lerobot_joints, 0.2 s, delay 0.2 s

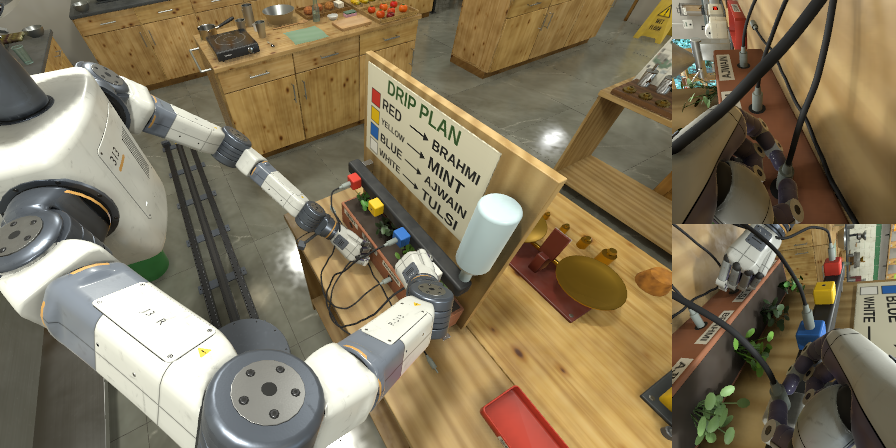R joints 93 54 -126 82 -12 28 35, 624 -271 243, 63 12 -77, -17 98 1, 2, tips 21 35 107, 18 59 108, 7 45 63, -10 43 55, -22 42 51. L joints 40 16 -82 70 -6 -20 0, 584 -37 46, 73 7 -68, -9 100 0, 2, tips 19 -34 107, 19 -58 109, 7 -45 63, -10 -43 56, -22 -42 51. Torso joints 924. Base. Camera 342 -554 885, 18 61 -77, 94 -34 -5
{"right_j1.pos": 92.5, "right_j2.pos": 54.4, "right_j3.pos": -125.6, "right_j4.pos": 82.2, "right_j5.pos": -12.5, "right_j6.pos": 28.4, "right_j7.pos": 35.2, "right_grip.pos": 2, "right_thumb_x.pos": 21.5, "right_thumb_y.pos": 35.1, "right_thumb_z.pos": 106.7, "right_index_x.pos": 18.2, "right_index_y.pos": 58.6, "right_index_z.pos": 108.3, "right_middle_x.pos": 6.6, "right_middle_y.pos": 45.0, "right_middle_z.pos": 62.8, "right_ring_x.pos": -9.8, "right_ring_y.pos": 42.8, "right_ring_z.pos": 55.5, "right_little_x.pos": -21.8, "right_little_y.pos": 42.0, "right_little_z.pos": 50.6, "left_j1.pos": 39.7, "left_j2.pos": 15.9, "left_j3.pos": -82.2, "left_j4.pos": 69.7, "left_j5.pos": -6.5, "left_j6.pos": -20.1, "left_j7.pos": 0.1, "left_grip.pos": 2, "left_thumb_x.pos": 18.7, "left_thumb_y.pos": -34.0, "left_thumb_z.pos": 106.9, "left_index_x.pos": 18.8, "left_index_y.pos": -57.8, "left_index_z.pos": 108.6, "left_middle_x.pos": 6.5, "left_middle_y.pos": -44.6, "left_middle_z.pos": 62.6, "left_ring_x.pos": -10.1, "left_ring_y.pos": -43.1, "left_ring_z.pos": 55.9, "left_little_x.pos": -22.0, "left_little_y.pos": -41.7, "left_little_z.pos": 50.6, "t1.pos": 924.1, "forward.pos": 0.0, "left.pos": 0.0, "turn_left.pos": 0.0}

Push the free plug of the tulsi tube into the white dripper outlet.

{"right_j1.pos": 92.0, "right_j2.pos": 53.6, "right_j3.pos": -125.3, "right_j4.pos": 81.1, "right_j5.pos": -12.2, "right_j6.pos": 28.7, "right_j7.pos": 35.2, "right_grip.pos": 0, "right_thumb_x.pos": 22.1, "right_thumb_y.pos": 61.8, "right_thumb_z.pos": 86.4, "right_index_x.pos": 25.3, "right_index_y.pos": 31.3, "right_index_z.pos": 86.9, "right_middle_x.pos": 6.6, "right_middle_y.pos": 45.0, "right_middle_z.pos": 62.9, "right_ring_x.pos": -10.1, "right_ring_y.pos": 43.6, "right_ring_z.pos": 55.2, "right_little_x.pos": -21.2, "right_little_y.pos": 41.1, "right_little_z.pos": 51.3, "left_j1.pos": 41.6, "left_j2.pos": 15.1, "left_j3.pos": -83.0, "left_j4.pos": 66.2, "left_j5.pos": -4.6, "left_j6.pos": -17.9, "left_j7.pos": -0.2, "left_grip.pos": 0, "left_thumb_x.pos": 21.2, "left_thumb_y.pos": -62.3, "left_thumb_z.pos": 86.0, "left_index_x.pos": 24.6, "left_index_y.pos": -30.7, "left_index_z.pos": 85.8, "left_middle_x.pos": 6.5, "left_middle_y.pos": -44.7, "left_middle_z.pos": 62.6, "left_ring_x.pos": -10.2, "left_ring_y.pos": -43.3, "left_ring_z.pos": 55.8, "left_little_x.pos": -21.7, "left_little_y.pos": -41.7, "left_little_z.pos": 50.5, "t1.pos": 924.1, "forward.pos": 0.0, "left.pos": 0.0, "turn_left.pos": 0.0}
